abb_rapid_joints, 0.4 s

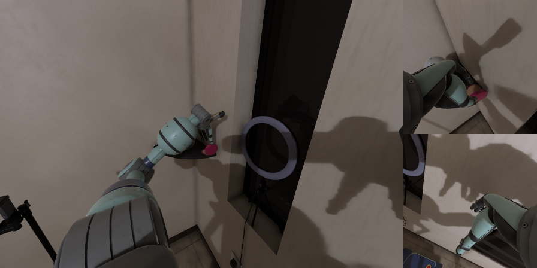R joints 123 17 -82 121 -91 98 -77, 384 22 195, 0 0 -100, 100 0 0, 96, tips 15 -12 123, 21 106 124, 4 106 125, -13 107 122. L joints 2 68 32 109 35 -100 73, 443 647 103, 34 1 -94, -22 -97 -10, 35, tips 15 -22 124, 21 -72 125, 4 -72 125, -12 -72 122. Torso joints 415. Camera 93 82 392, 44 82 -36, 88 -47 -1
T_ROB_R: MoveAbsJ [122.7,17.4,-81.7,121.2,-90.7,98.5,-76.7], vmax, fine, tool0;
T_ROB_R: g_MoveTo 96.0;
T_ROB_R: Set_thumb [14.9,-12.0,123.1];
T_ROB_R: Set_index [21.1,105.6,124.2];
T_ROB_R: Set_middle [3.9,106.3,125.3];
T_ROB_R: Set_ring [-12.6,106.7,121.6];
T_ROB_L: MoveAbsJ [2.1,68.0,32.5,109.3,35.4,-100.1,73.4], vmax, fine, tool0;
T_ROB_L: g_MoveTo 34.9;
T_ROB_L: Set_thumb [15.2,-21.8,124.3];
T_ROB_L: Set_index [21.0,-71.7,125.3];
T_ROB_L: Set_middle [4.1,-71.7,125.3];
T_ROB_L: Set_ring [-12.4,-72.3,121.6];
Set_torso [415.0];

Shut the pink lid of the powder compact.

T_ROB_R: MoveAbsJ [122.8,17.5,-81.7,121.2,-90.6,98.5,-76.8], vmax, fine, tool0;
T_ROB_L: MoveAbsJ [-0.7,66.4,31.9,109.4,33.1,-96.9,74.6], vmax, fine, tool0;
T_ROB_L: g_MoveTo 21.7;
T_ROB_L: Set_thumb [15.3,-28.7,124.3];
T_ROB_L: Set_index [21.0,-63.7,125.3];
T_ROB_L: Set_middle [4.1,-63.6,125.3];
T_ROB_L: Set_ring [-12.4,-64.2,121.6];
